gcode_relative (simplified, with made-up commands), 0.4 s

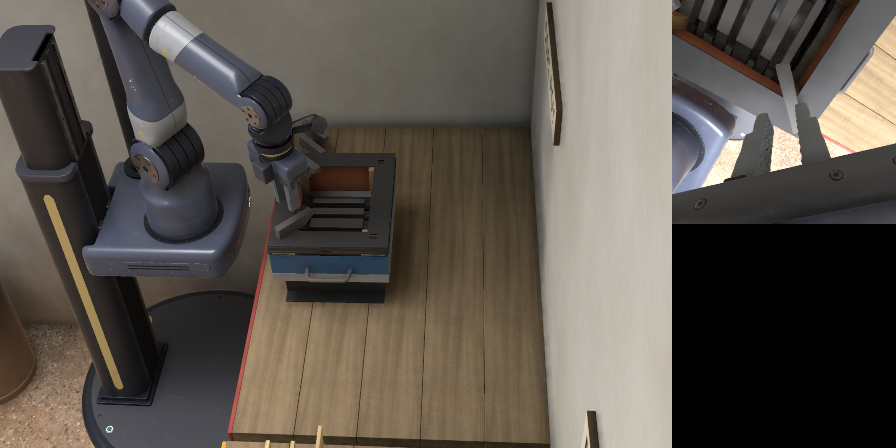R 316 -142 238, 4 4 -100, 75 -67 0, 24. Base. Camera 641 -1453 1465, -13 71 -69, 99 11 -8

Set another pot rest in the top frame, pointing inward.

G91 G1 X9.8 Y93.1 Z-4.7 A-0.7 B0.1 C19.5 S26.6
